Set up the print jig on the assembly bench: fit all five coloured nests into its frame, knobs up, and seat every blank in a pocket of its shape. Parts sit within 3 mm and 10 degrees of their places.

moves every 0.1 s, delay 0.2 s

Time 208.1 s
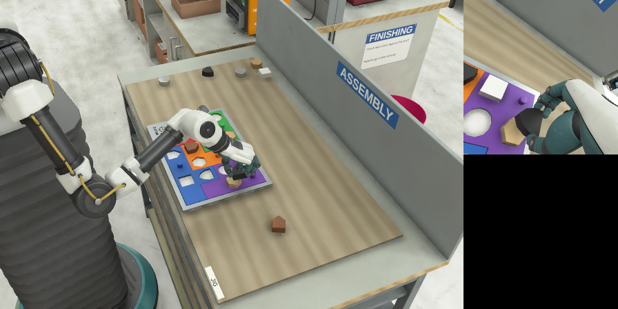C543 R506735483501600499596500526034t515522624i525573625m506569624r490542556l478542551e417709436

R483498510501462501500
R483499509501462501500
R483499510501462501500
R484499510500462500500
R483498510500462500500
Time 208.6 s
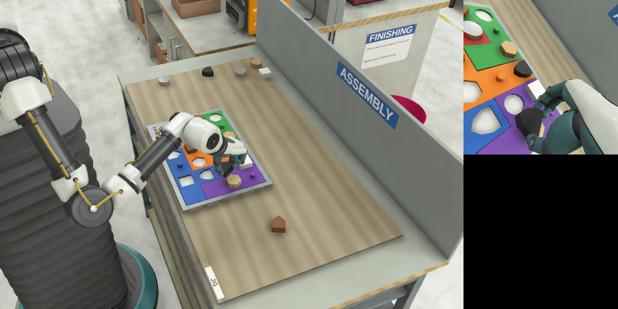C543 R497735488500600499560500580034t515522624i524574626m506569624r490542556l478542551e420701421

R483498509500462501500
R483498510500462501500
R484500509500464501500
R486503509500468500500
R489508507500476500500
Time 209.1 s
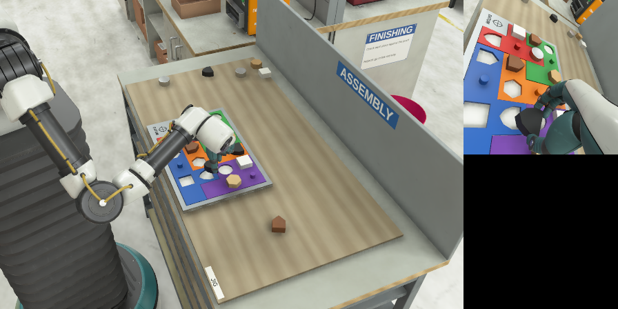C543 R489735492501600500499500600034t515522624i524574626m506569624r490542556l478542551e427698424

R492514505500484500500t502510498i498490498m501500500
R495515502499491500500t502508499i498491498m501501501
R498512500
R499506500500499500500
hold
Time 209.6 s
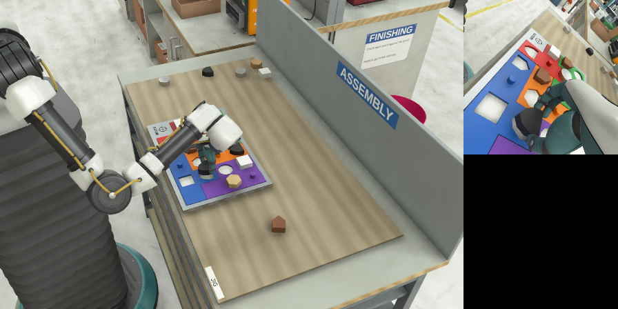C543 R484740495501600500462500592035t515522624i524574626m506569624r490542556l478542551e429702434

hold
hold
R500499501500503501500
R501500500501506501500
R502501500501508501500
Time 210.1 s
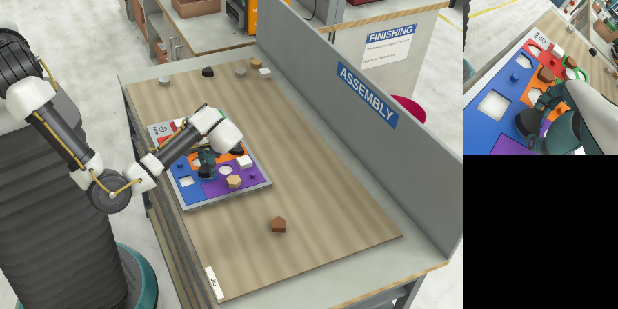C543 R484742495500600500461500592035t515521624i524573625m506569625r490542556l478542551e428703435

R501500499501508501500
R500500500
hold
R499502501
R499504501
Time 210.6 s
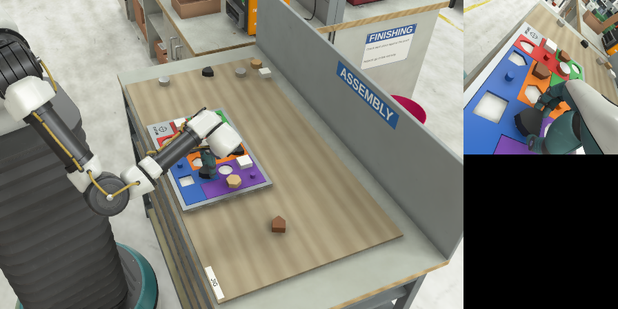C543 R485743495499600502471498596035t515521624i524573625m506569625r490542556l478542551e427702433

R499504501
R499502501
R499500501
hold
hold
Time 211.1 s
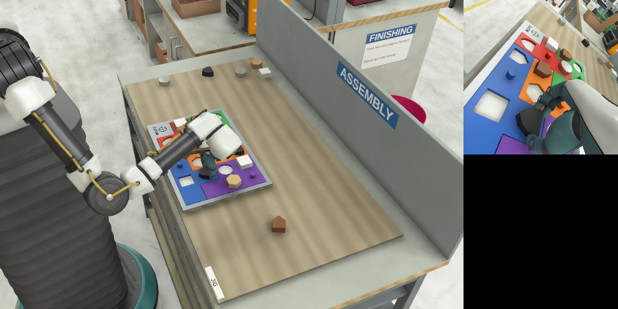C543 R485745495499600502471498596035t515521624i524573625m506569625r490542556l478542551e427703434

Rt500504499i499496499
Rt501500500i500500501
Rt500498500i500502500m500502500
Rt500496500i500504500m500505500
Rt500496500i500504499m500505500
Ri500502500
Rm500504500r500499502l500499501
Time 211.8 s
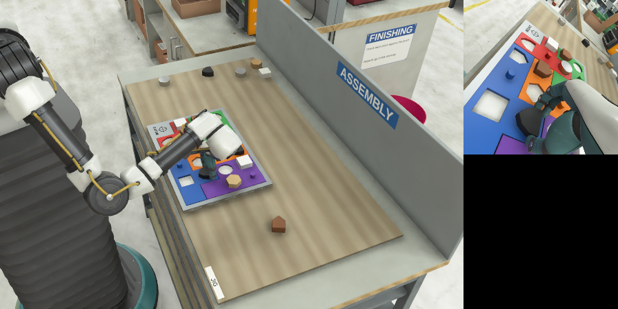C543 R485745495499600502471498596040t515519624i524576626m506571625r490542556l478542551e427703434

Rr501497503l501498505
R499496501r500499506l500499503
R499492501r500499504l501498503
R500485499500502500500l501498503
R503479497500504500500r500500502
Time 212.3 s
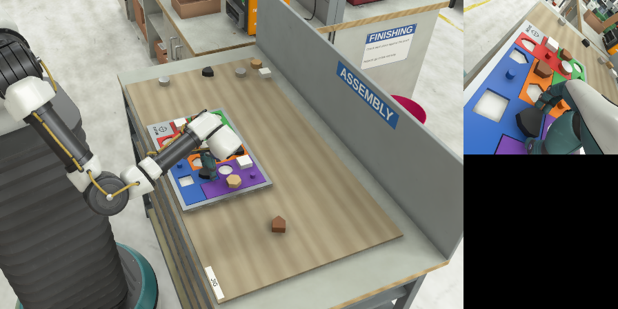C543 R485745495499600502471498596046t515516624i524578626m506577625r490540560l478540555e427703434

R508479492500510500500r500500502l500500502
R515483485500518500500r500500502l500500502
R521490477500526500500r500500502
R527495472500532500500r500500502l500500501
R531498469500536500500
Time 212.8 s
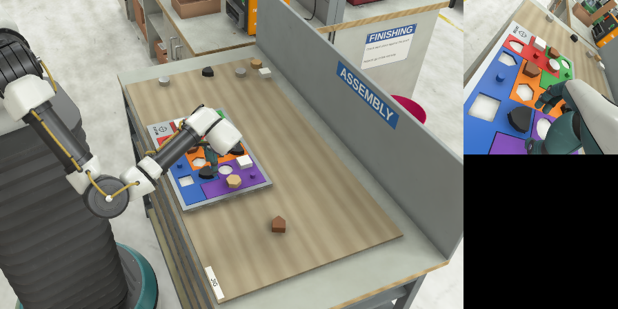C543 R488737492499600501484498599047t515516624i524578626m506577625r490540564l478539558e429698426

R532499468500538500500
R532499468499538500500
R532499469499538500500
R532498469499538500500
R532499468499538500500
